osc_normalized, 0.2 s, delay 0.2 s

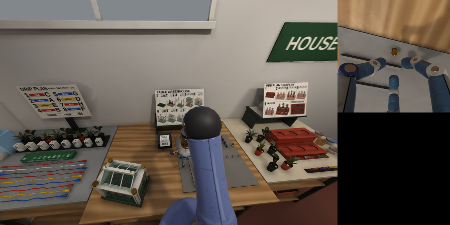R 445 0 111, -1 0 -100, 96 -28 -1, 30, tips 0 -23 146, 20 11 146, -20 12 147. Base. Camera 28 142 805, 81 -8 -58, -9 -100 0

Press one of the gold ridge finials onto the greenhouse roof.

[0.003, 0.002, -0.012, 0.000, 0.000, 0.000, 0.58, 0.000, 0.000, 0.000, 0.000, 0.000, 0.000, 0.000, 0.000, 0.000, 0.000, 0.000, 0.000]
